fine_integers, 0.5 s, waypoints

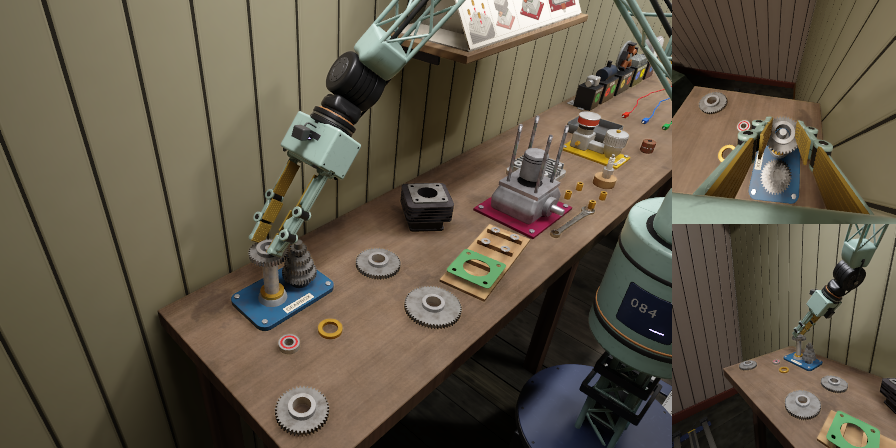R 788 -546 1086, 65 -1 -76, -1 -100 0, 46. Base. Camera 1248 126 1680, -56 -60 -57, -73 68 1
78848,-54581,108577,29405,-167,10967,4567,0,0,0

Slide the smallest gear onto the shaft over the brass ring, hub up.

78823,-54507,101174,29397,-190,10936,3621,-4,-3,0
